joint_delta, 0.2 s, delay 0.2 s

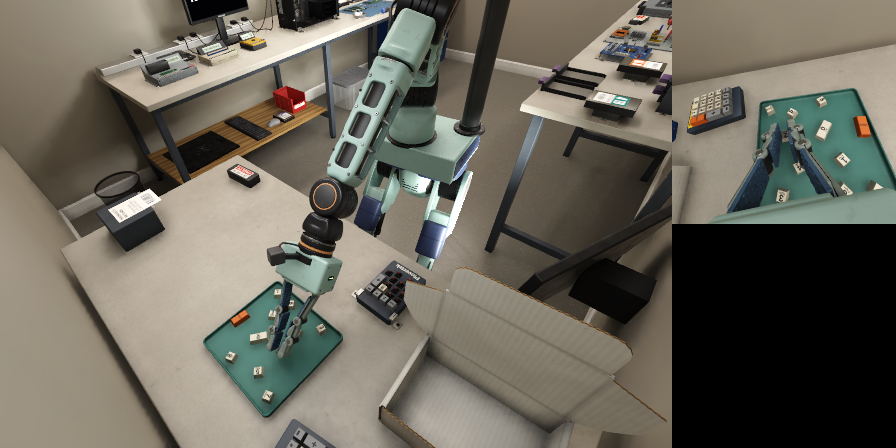R joints -28 43 -24 98 108 5 90, 731 98 57, 69 1 -72, 1 -100 0, 13. Torso joints 322. Base. Camera 888 382 642, -55 -45 -70, -58 81 -7

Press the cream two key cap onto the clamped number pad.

R581530443468347873312494 T501 B500500500
